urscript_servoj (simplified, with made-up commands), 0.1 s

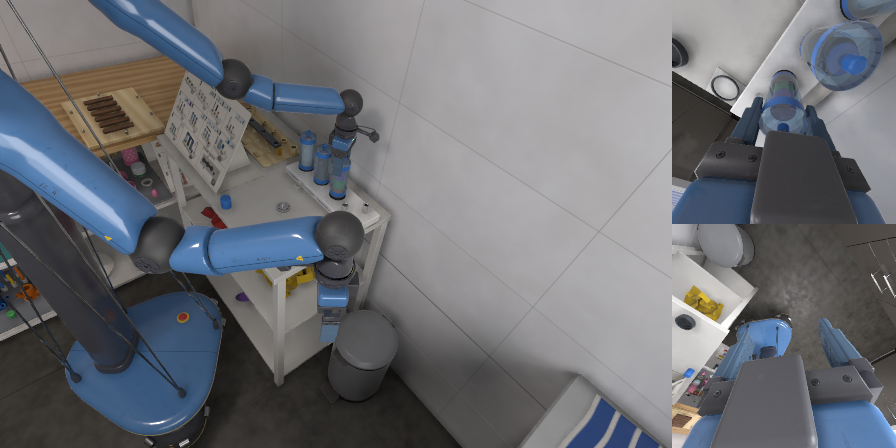R joints 9 30 85 0 -115 -9, 591 -300 266, 0 0 -100, 0 -100 0, 94. L joints 8 42 43 0 -85 148, 659 301 153, 0 0 -100, 40 92 0, 58. Torso joints 841. Base. Camera 523 -698 931, 10 69 -72, 99 -4 11
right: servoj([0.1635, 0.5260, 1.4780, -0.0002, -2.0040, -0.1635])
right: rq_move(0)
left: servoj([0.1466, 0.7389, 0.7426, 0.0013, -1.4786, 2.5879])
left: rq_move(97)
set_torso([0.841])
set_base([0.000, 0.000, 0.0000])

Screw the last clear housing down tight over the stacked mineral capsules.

right: servoj([0.1623, 0.5264, 1.4774, -0.0007, -2.0041, -0.1626])
left: servoj([0.1497, 0.7490, 0.7218, 0.0019, -1.4693, 2.0916])
left: rq_move(133)
set_base([0.000, 0.000, 0.0001])
